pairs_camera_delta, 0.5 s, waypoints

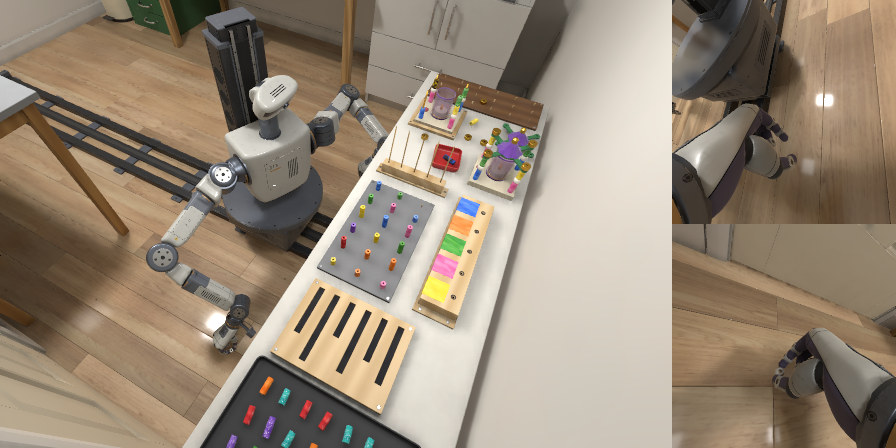R -412 492 1416, 5 66 75, -78 49 -39, 4, tips 15 33 125, 15 61 125, 6 44 67, -10 41 60, -22 41 54. L 154 -237 1802, 13 56 82, 98 -18 -4, 12, tips 15 -27 124, 15 -66 125, 6 -43 74, -10 -40 66, -21 -39 59. Base. Camera 1517, 4 -58 -81

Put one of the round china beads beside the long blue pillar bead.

R: position x=+53 y=-26 z=+10 rotation rx=+2.3 ry=-2.2 rz=+0.1 grip=-4 thumb thumb_x=+0 thumb_y=+5 thumb_z=-1 index index_x=+1 index_y=-5 index_z=-1 middle middle_x=+1 middle_y=+0 middle_z=+0 ring ring_x=+0 ring_y=+0 ring_z=+0 little little_x=+0 little_y=+0 little_z=+0 | L: position x=+0 y=-1 z=-2 grip=+1 thumb thumb_x=+0 thumb_y=+0 thumb_z=+0 index index_x=+0 index_y=-1 index_z=+0 middle middle_x=+0 middle_y=+0 middle_z=+0 ring ring_x=+0 ring_y=+0 ring_z=+0 little little_x=+0 little_y=+0 little_z=+1 | base forward=+0 left=+0 turn_left=+0.0
